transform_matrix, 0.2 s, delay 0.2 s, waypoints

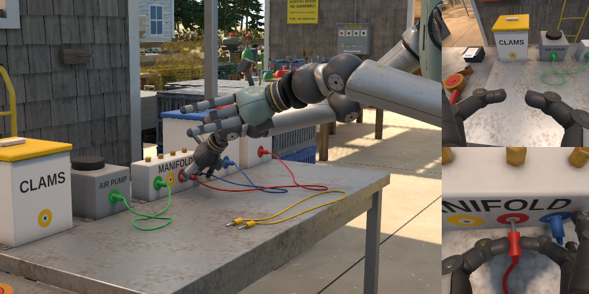R 781 -193 850, 60 -34 -73, -35 -92 14, 9, tips 0 -15 129, 23 78 145, 0 12 131, -23 77 146. L 575 388 1100, 90 -20 -39, -27 -95 -14, 22, tips 0 21 129, 23 -99 132, 0 -19 131, -23 -100 131. Base. Camera 261 1672 1286, 22 -96 -17, -98 -22 0
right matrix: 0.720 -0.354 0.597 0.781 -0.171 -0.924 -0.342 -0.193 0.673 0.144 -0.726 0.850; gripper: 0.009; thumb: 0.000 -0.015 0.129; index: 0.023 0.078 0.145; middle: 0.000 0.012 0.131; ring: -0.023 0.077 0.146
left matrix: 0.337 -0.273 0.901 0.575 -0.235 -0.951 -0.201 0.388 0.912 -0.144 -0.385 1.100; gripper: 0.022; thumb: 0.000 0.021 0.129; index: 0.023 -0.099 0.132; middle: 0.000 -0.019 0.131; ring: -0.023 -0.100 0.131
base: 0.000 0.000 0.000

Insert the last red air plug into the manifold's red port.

right matrix: 0.718 -0.356 0.597 0.780 -0.173 -0.923 -0.343 -0.194 0.674 0.143 -0.725 0.845; gripper: 0.000; thumb: 0.000 -0.007 0.124; index: 0.023 0.072 0.148; middle: 0.000 -0.001 0.124; ring: -0.023 0.072 0.147
left matrix: 0.336 -0.273 0.901 0.576 -0.240 -0.950 -0.199 0.388 0.911 -0.149 -0.385 1.100; index: 0.023 -0.103 0.128; ring: -0.023 -0.103 0.129
